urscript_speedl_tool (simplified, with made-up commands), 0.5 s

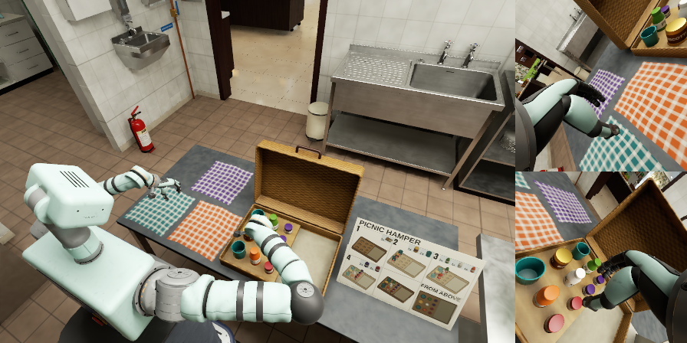R -25 913 592, 0 100 0, 18 0 98, 49, tips 13 8 105, 18 70 106, 3 70 105. L -423 912 802, 0 100 0, -71 0 -71, 47, tips 12 -9 105, 18 -69 106, 3 -69 105. Base. Camera 1944, -3 70 71, 100 5 0

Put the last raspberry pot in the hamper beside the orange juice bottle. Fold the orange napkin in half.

right: speedl(in_tool([-0.001, 0.000, 0.000, 0.00, 0.00, 0.00]), a=5)
right: rq_move(99)
right: set_thumb([0.000, 0.000, 0.000])
right: set_index([0.000, 0.000, 0.000])
right: set_middle([0.000, 0.000, 0.000])
left: speedl(in_tool([0.000, -0.001, 0.000, 0.00, 0.00, 0.00]), a=5)
left: rq_move(105)
left: set_thumb([0.000, 0.000, 0.000])
left: set_index([0.000, 0.000, 0.000])
left: set_middle([0.000, 0.000, 0.000])
set_base([0.008, 0.133, 0.005])
